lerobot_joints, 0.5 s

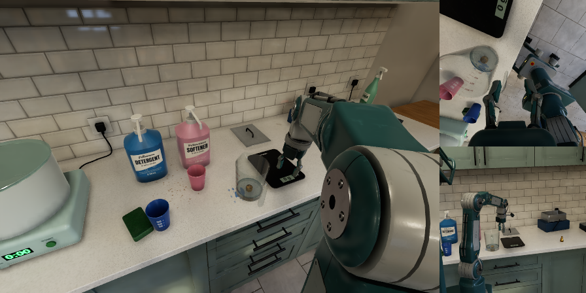R joints 28 4 104 3 71 -152, 396 -189 1093, 5 4 -100, -84 -54 -6, 39. Base. Camera 26 131 1499, 78 -21 -59, -26 -96 0
{"j1.pos": 28.3, "j2.pos": 4.0, "j3.pos": 104.0, "j4.pos": 3.4, "j5.pos": 70.8, "j6.pos": -152.1, "grip.pos": 56, "forward.pos": 0.0, "left.pos": 0.0, "turn_left.pos": 0.0}

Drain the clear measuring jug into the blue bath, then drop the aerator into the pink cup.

{"j1.pos": 20.6, "j2.pos": 8.5, "j3.pos": 98.4, "j4.pos": 3.6, "j5.pos": 71.6, "j6.pos": -149.9, "grip.pos": 56, "forward.pos": 0.0, "left.pos": 0.0, "turn_left.pos": 0.0}
